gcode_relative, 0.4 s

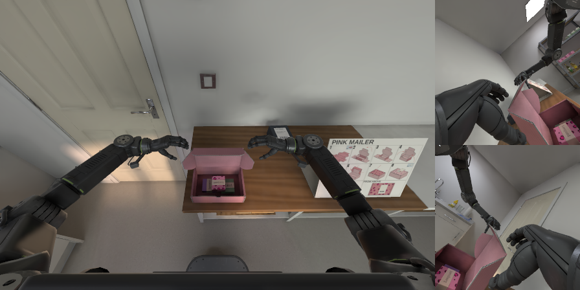R 505 -161 1095, 3 71 -70, 18 68 71, 70, tips 13 -2 104, 17 80 105, 3 81 105, -11 80 102, -23 81 89. L 503 154 1095, 3 -72 -70, -18 68 -71, 70, tips 13 2 104, 18 -81 105, 3 -81 105, -10 -81 102, -23 -80 90. Base. Head 0 49. Camera 132 0 1569, 66 0 -75, 0 -100 0

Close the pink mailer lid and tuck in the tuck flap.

T1 G91 G1 X3.8 Y21.1 Z-9.5 A0.0 B0.0 C0.0 S70.0
T2 G91 G1 X4.9 Y-21.9 Z-8.6 A0.0 B0.0 C0.0 S70.5
